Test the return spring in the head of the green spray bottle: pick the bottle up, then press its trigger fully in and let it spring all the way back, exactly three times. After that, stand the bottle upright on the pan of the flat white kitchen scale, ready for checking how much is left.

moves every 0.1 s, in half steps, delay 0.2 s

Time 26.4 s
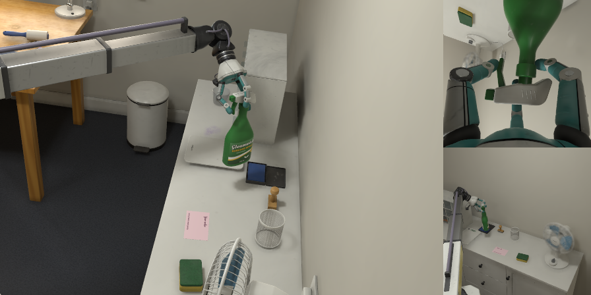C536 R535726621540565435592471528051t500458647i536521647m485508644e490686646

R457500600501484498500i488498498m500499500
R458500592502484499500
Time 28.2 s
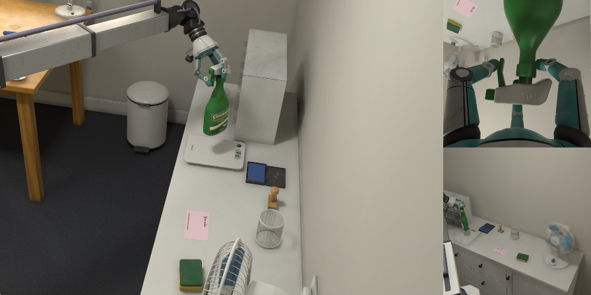C536 R518727660554566447583471548051t500458647i536521647m485509644e468686675

R498558499e503550497
R498556499i488497497m500499500e502548499
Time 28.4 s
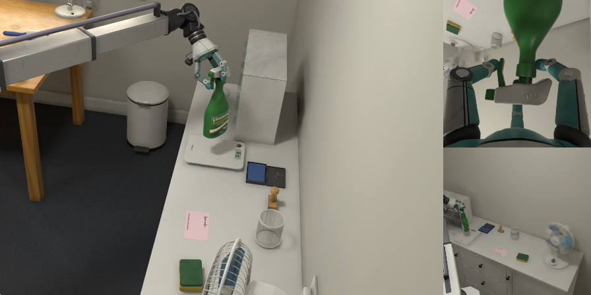C536 R518729660554565447583471548051t500458647i536521647m485509644e468690676

R498552499e500548500
R498550499e500548500
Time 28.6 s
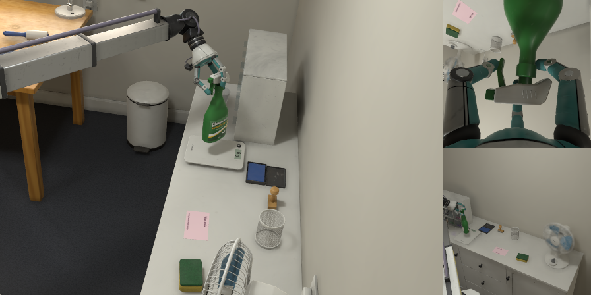C536 R518736660553566447583471547051t500458647i536521647m485509644e468695675

R498550499e500548500
R498548501e499548502
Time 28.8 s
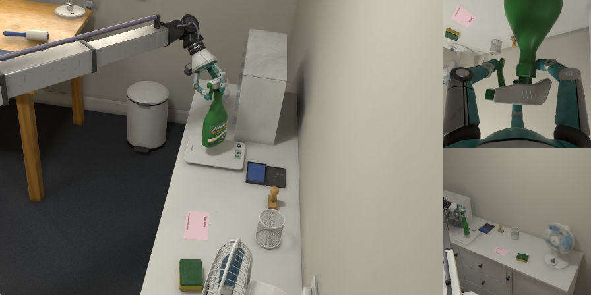C536 R518741660553566447583471547051t500458647i536521647m485509644e468700675

R498538501e496546505
R498520499e499528502
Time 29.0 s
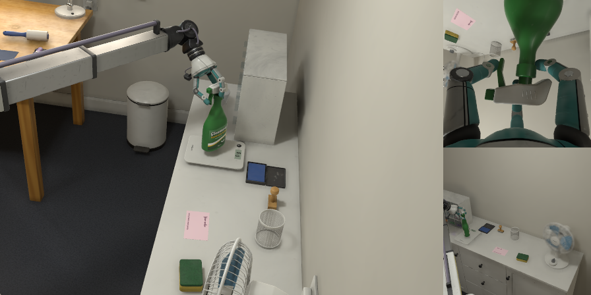C536 R518746660553566447583471547051t500458647i536521647m485508644e468705675

R498504499e500510500
Re501502498
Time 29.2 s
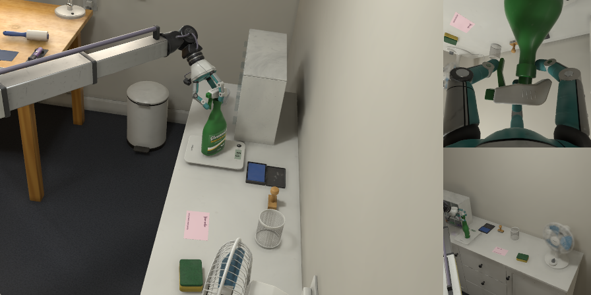C536 R518750661553566447583471548051t500458647i536521647m485508644e468710676

hold
hold
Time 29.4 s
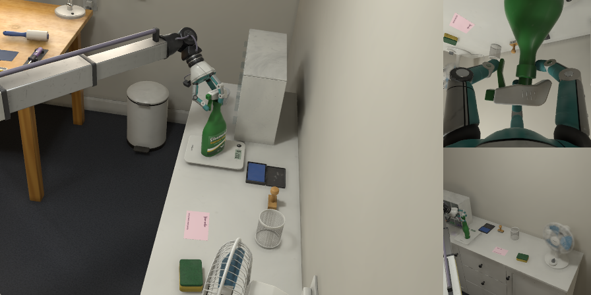C536 R518751660554565447583471548051t500459646i535522647m484509644e468711676

Ri490496498m502500500
R498500499
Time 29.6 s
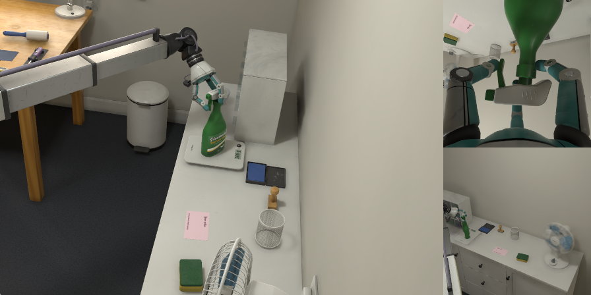C536 R518751661554566447583471548051t500459646i535522647m484509644e468711676

R498504499e498508501
Re500510500
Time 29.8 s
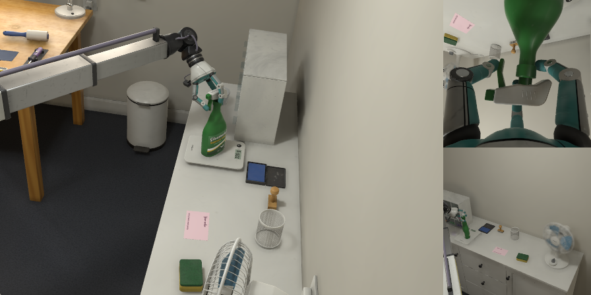C536 R518751661554566447583471548051t500459646i535522647m484509644e468711676

hold
hold
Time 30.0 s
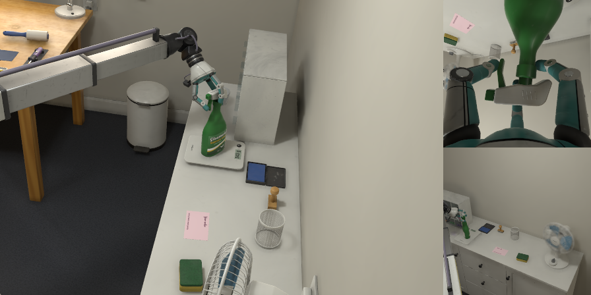C536 R518751660554566447583471548051t500459646i535522647m485509644e468711676

Ri492494498m504499498
hold
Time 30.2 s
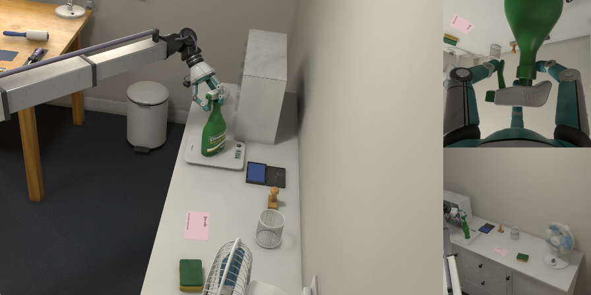C536 R518752660554566447583471548051t500459646i534523646m484510645e468712676

hold
R500496500
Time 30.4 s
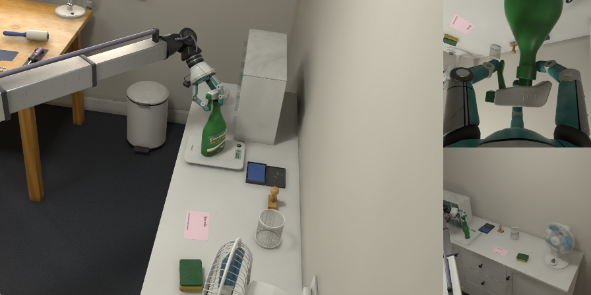C536 R518752660554566447583471548051t500459646i534523646m484510644e468712676

Rm503500500
hold
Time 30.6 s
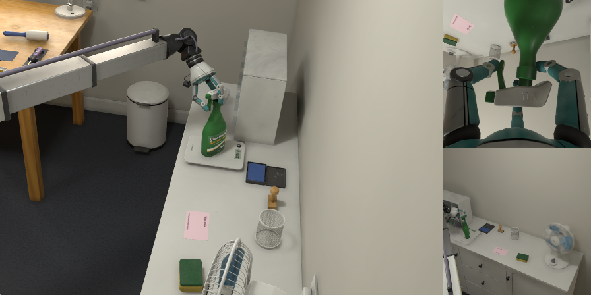C536 R518752661554566447583471548050t500459646i534523646m485510644e468712676

hold
R498496499
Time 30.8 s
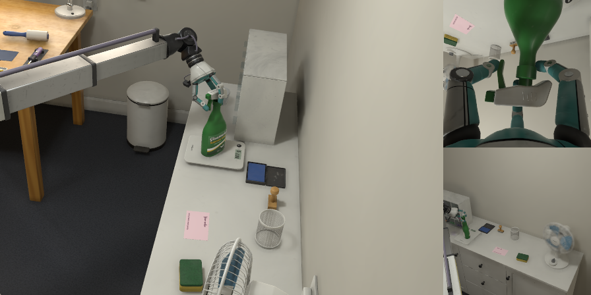C536 R518752661554566447583471548050t500459646i534522646m485510644e468711676

hold
hold
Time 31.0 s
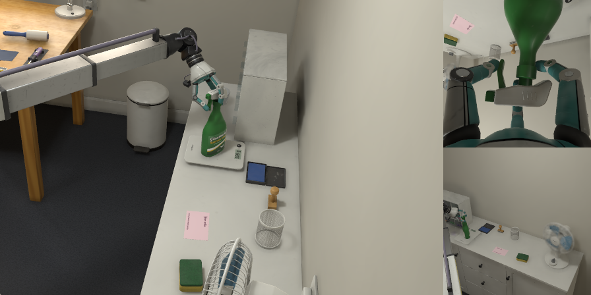C536 R518752661554566447583471548050t500459646i534522646m485510644e468711676

R500496500502500501500
hold
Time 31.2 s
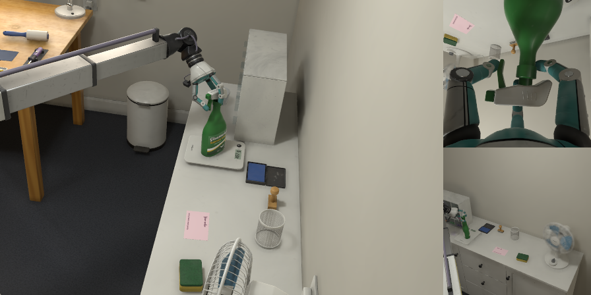C536 R518752661554566447583471548050t500459646i535522646m485510644e467711676

R498496499500500500500
hold
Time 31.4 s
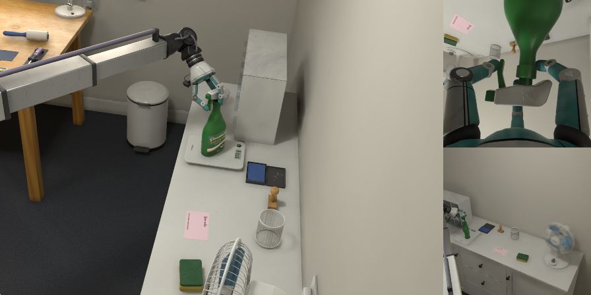C536 R518752661554566447583470547050t500459646i535522646m486510644e468711675

hold
hold
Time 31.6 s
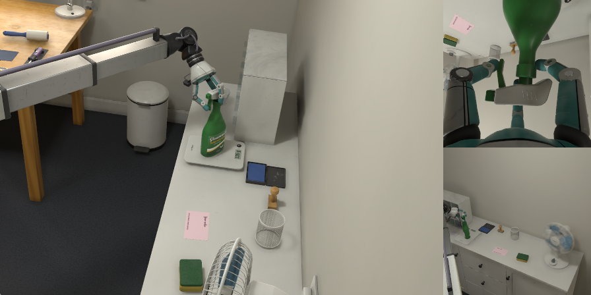C536 R518751661553566447583471547050t500459647i536521647m487510644e468711675

R500502500t500504499i491496498m500500499
Rt500502500i496498500m500499500
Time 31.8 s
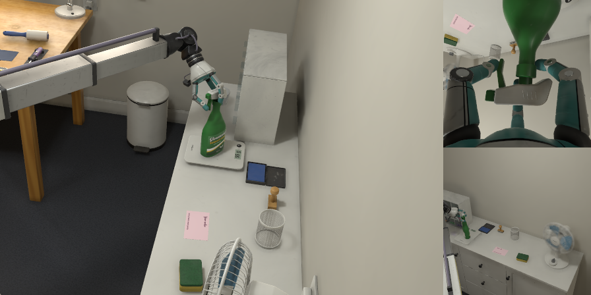C536 R518751661553566447583471547050t500458647i536521647m487510644e468711675

Rt500499500i501500500m500500501
Ri501500500m500501500
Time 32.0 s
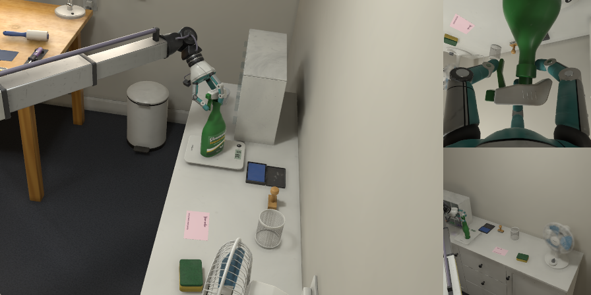C536 R518751661553566447583471548050t500458646i536521647m487510644e468711675

Rm500501500
Rt500499500i501501500m499501500
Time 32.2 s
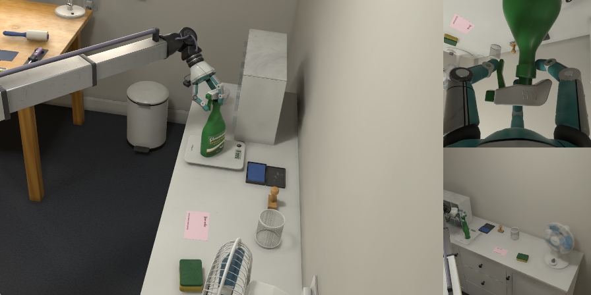C536 R518752660554566447583471548051t500458647i536521647m486510644e468711675

Rt500498500i502501500m498501500
Rt500494500i505503500m493504501
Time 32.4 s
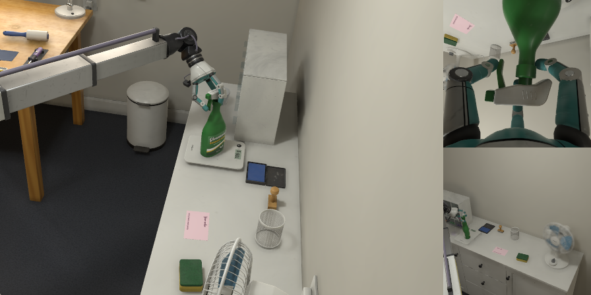C536 R518752660554566447583471547053t500457647i537521647m486510644e468711675

Rt500491500i507504500m483509501
Rt500490500i509505500m474513501
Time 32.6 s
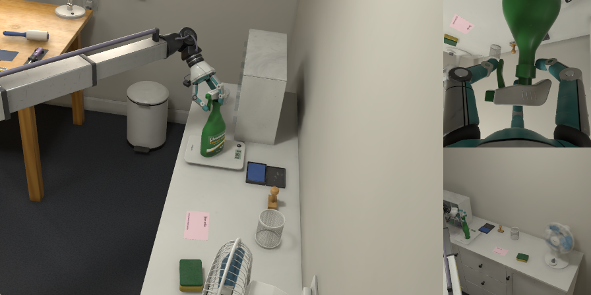C536 R518752661554566447583471547055t500456647i538522647m485511644e468711675

Rt500490500i510506500m471515500
Rt500490500i510506500m479511500
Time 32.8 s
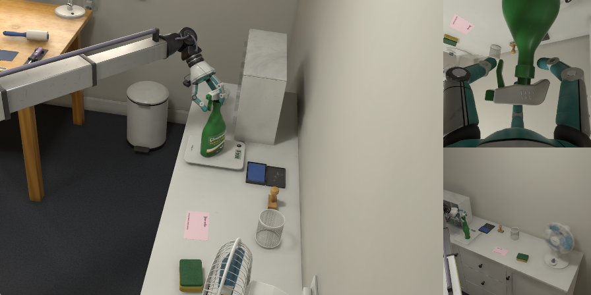C536 R518752661554566447583470547066t500451647i541524647m478515645e468711675

Rt500489500i510506500m487507501
Rt500489500i510506500m491505501
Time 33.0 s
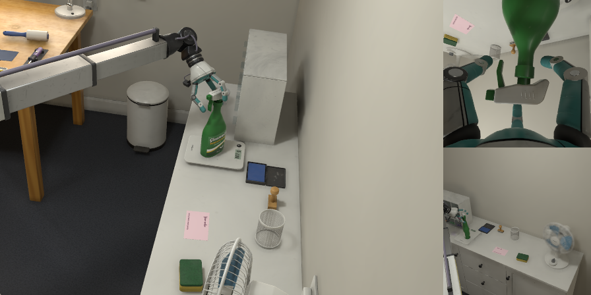C536 R518752661554566447583470547082t500446647i545526647m465521646e468711676

Rt500489500i510505500m491505501
Rt500491500i508505500m492505500
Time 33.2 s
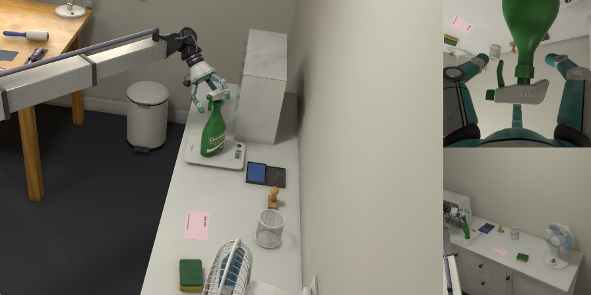C536 R518752661554566447583470547105t500438647i553531647m450529646e468711676

Ri504502499
Rt500500499
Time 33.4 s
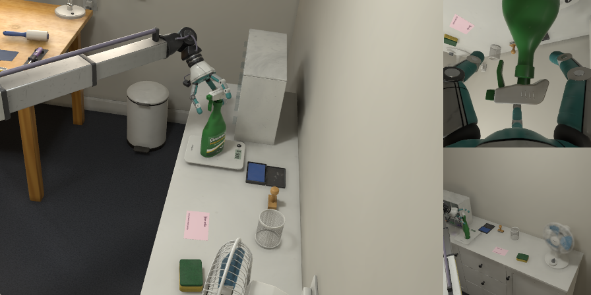C536 R518752661554566447583470547119t500430647i560535647m444532647e468711676

Rt500502500i499499500
Rt500503500i498499500
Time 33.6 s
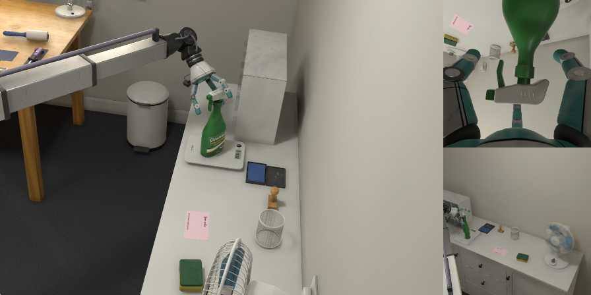C536 R518752661554566447583470547129t500425647i564537647m440535647e468711676

Rt500503500
Ri498499500
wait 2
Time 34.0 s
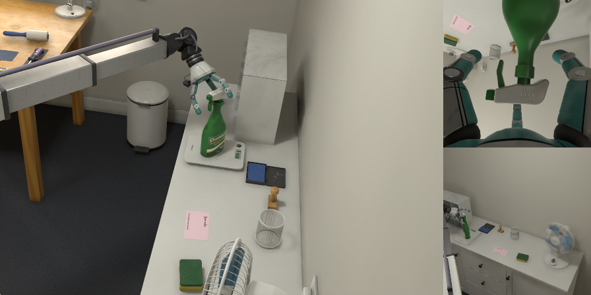C536 R518752661554566447583471547125t500429647i561535647m439535647e468711676

hold
hold
R501498498498500499500
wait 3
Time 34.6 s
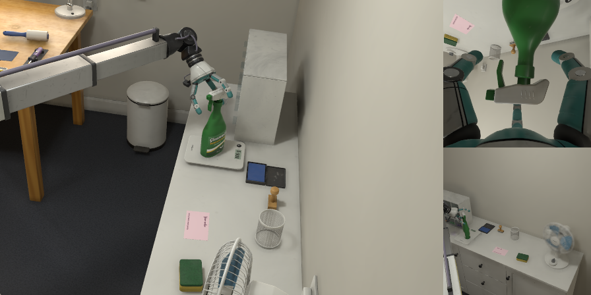C536 R518752661554566447583471548124t500430646i561535647m439535647e468711676

R499500502
R496502505
R493500508
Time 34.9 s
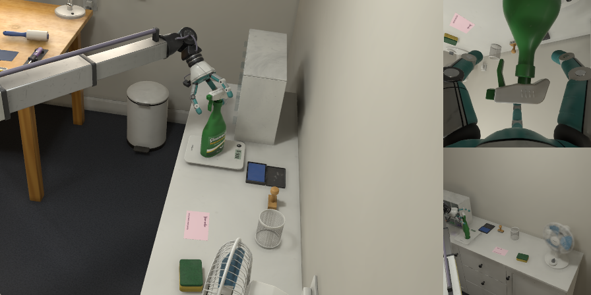C536 R518751660554565447583471548124t500430646i561535647m439535647e468711676

R489498509
R489492509497500497500
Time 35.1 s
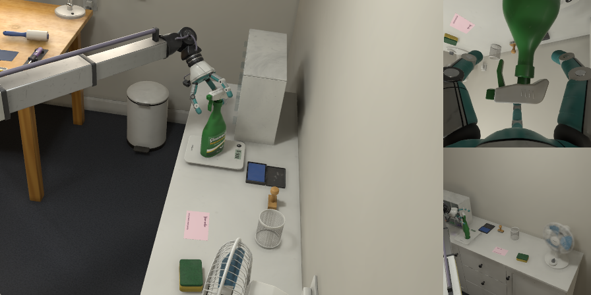C536 R517752661554565447583471548124t500430646i561535647m439535647e467711676

R489486509495500494500
R488480513493500489500
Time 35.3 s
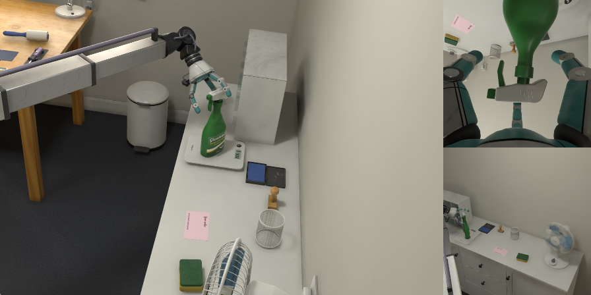C536 R516751662554565447583471548124t500430646i561535647m439535647e467711677

R485472514489500488500
R483466516486500485500
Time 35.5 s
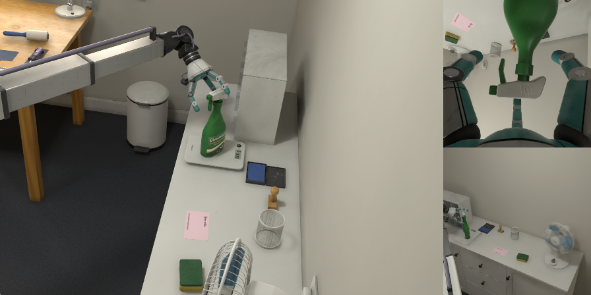C536 R515750663555563445582470548124t500430646i561535647m439535647e465711678

R480462519484500483500
R468466530486500485500
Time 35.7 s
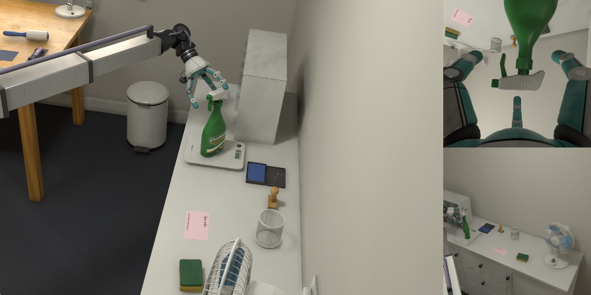C536 R514747664558558443581468550124t500430646i561535647m439535647e462711681

R457472539489500488500
R451476546491500489500
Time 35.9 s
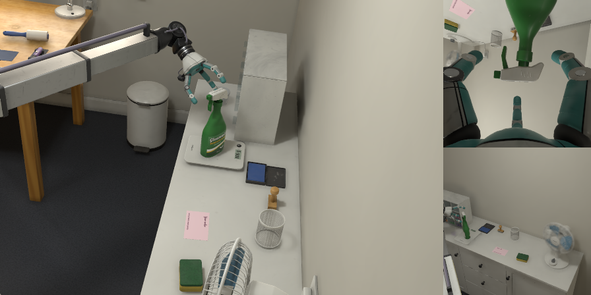C536 R511743666561551440579466551124t500430646i561535647m439535647e459711684

R451478546492500491500
R457480539492500491500
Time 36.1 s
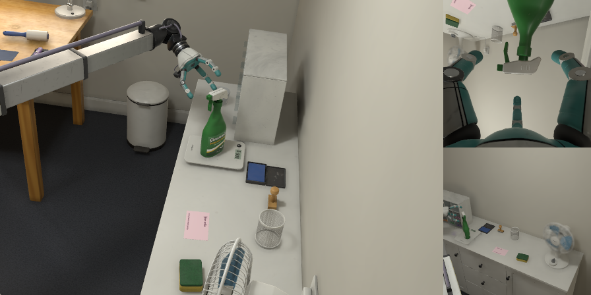C536 R507740671563547438577465553124t500430646i561535647m439535647e454711688

R465484531493500494500
R480492517
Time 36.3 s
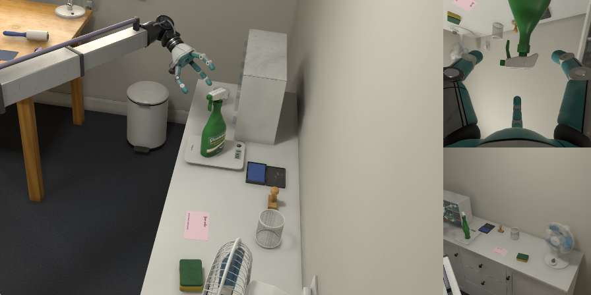C536 R502738675565544437576464554124t500430646i561535647m439535647e449711693

hold
hold
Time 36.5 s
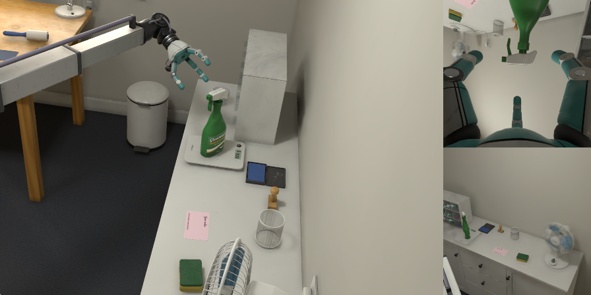C536 R499736678566541437576464554124t500430646i561535647m439535647e445711696

hold
hold
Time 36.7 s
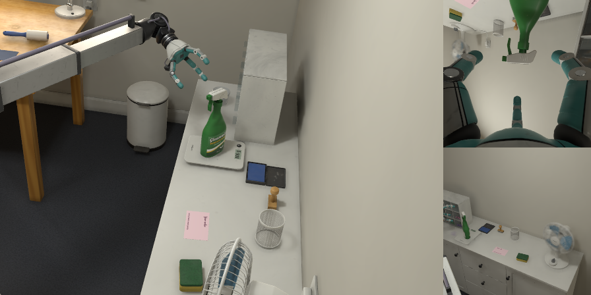C536 R498736678566541436576464554124t500430646i561535647m439535647e444711697

hold
hold
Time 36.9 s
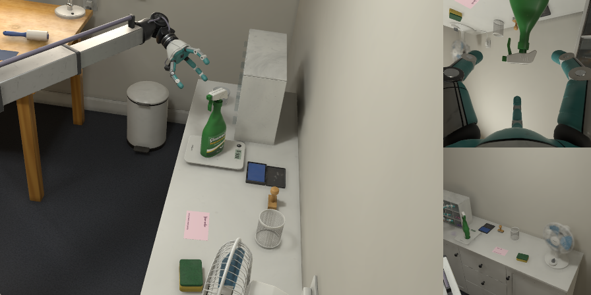C536 R499736678565541436576464554124t500430646i561535647m439535647e444711697

hold
hold
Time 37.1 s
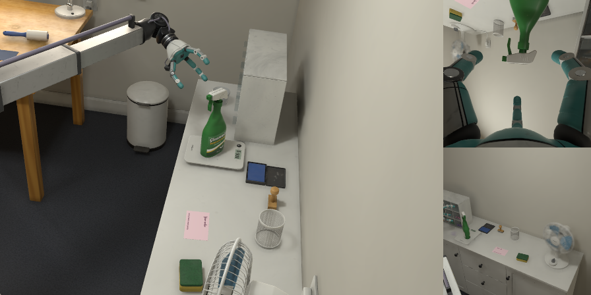C536 R499736678565541436576464554124t500430646i561535647m439535647e444711697

hold
hold
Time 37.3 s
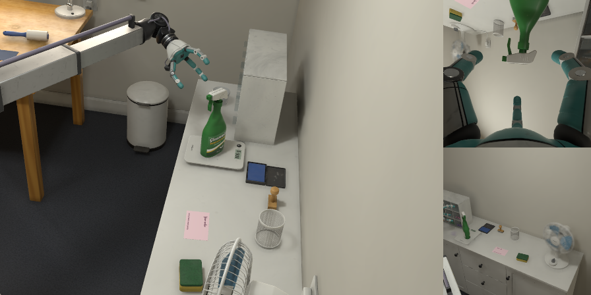C536 R499736678565541436576464554124t500430646i561535647m439535647e444711697

hold
hold
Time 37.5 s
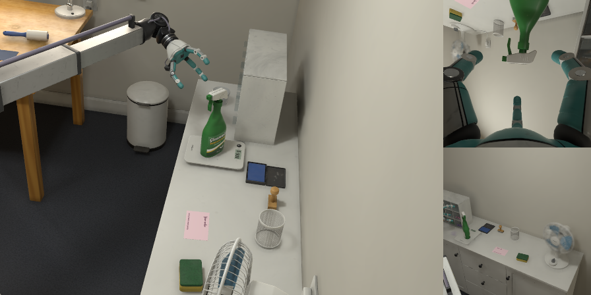C536 R499736678565541436576464554124t500430646i561535647m439535647e444711697

done
